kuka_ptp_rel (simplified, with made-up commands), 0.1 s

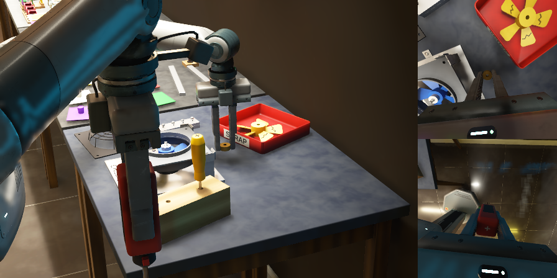R joints 150 63 -111 126 -50 102 -128, 368 -332 357, 0 0 -100, 17 -99 0, 42. L joints 84 75 -89 103 87 -86 123, 531 514 44, 1 0 -100, 100 9 1, 26. Torso joints 605. Base. Camera 422 -1021 777, 4 91 -42, 100 -6 -3

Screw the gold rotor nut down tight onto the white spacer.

R: GRIP(31.4)
L: PTP_REL {A1 1.11, A2 1.28, A3 1.14, A4 2.76, A5 0.76, A6 -1.85, A7 0.35}
L: GRIP(0.0)
